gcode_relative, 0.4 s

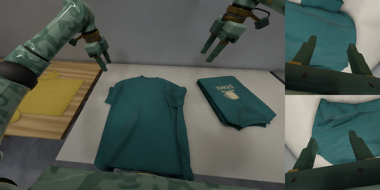R 575 -236 276, -2 16 -99, -100 -1 1, 60. L 575 225 200, 0 -17 -99, 100 1 0, 59. Base. Camera 166 6 488, 62 5 -78, 8 -100 0

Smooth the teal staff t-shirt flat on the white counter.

T1 G91 G1 X5.7 Y5.2 Z-10.6 A-0.5 B-0.5 C0.0 S59.9
T2 G91 G1 X6.1 Y-5.6 Z-6.2 A0.5 B-0.4 C0.0 S59.2
